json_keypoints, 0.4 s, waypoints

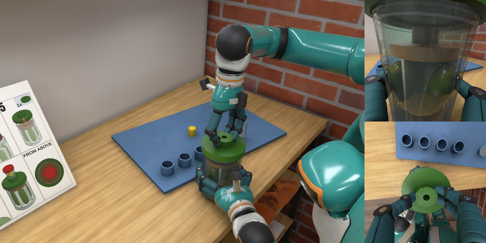R 358 -166 173, 0 -1 -100, -45 -89 0, 32, tips 0 -24 145, 12 25 146, -12 26 146. L 363 -186 60, 51 -86 -3, -86 -51 1, 80, tips 0 47 144, 12 -50 147, -12 -50 146. Base. Camera 265 471 609, 25 -81 -53, -95 -31 2
{"right": {"points": [357.4, -165.1, 293.1, 369.7, -142.6, 173.1, 346.2, -189.0, 173.2], "thumb": [0.0, -23.5, 144.6], "index": [11.5, 24.7, 145.9], "middle": [-11.5, 26.4, 145.8]}, "left": {"points": [302.1, -82.6, 64.1, 320.2, -211.2, 60.7, 406.1, -160.4, 60.0], "thumb": [0.0, 47.0, 144.4], "index": [11.5, -49.7, 146.6], "middle": [-11.5, -50.3, 146.3]}, "base": [0.0, 0.0, 0.000]}

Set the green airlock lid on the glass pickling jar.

{"right": {"points": [357.0, -166.0, 293.1, 371.3, -154.2, 173.1, 342.4, -177.9, 173.2], "thumb": [0.0, 13.2, 124.8], "index": [11.5, -4.9, 134.0], "middle": [-11.5, -4.8, 133.7]}, "left": {"points": [301.9, -82.8, 65.2, 326.2, -207.7, 61.7, 399.6, -164.4, 61.0], "thumb": [0.0, 8.2, 136.1], "index": [11.5, -12.3, 140.6], "middle": [-11.5, -13.4, 140.8]}, "base": [-0.1, -0.1, 0.000]}
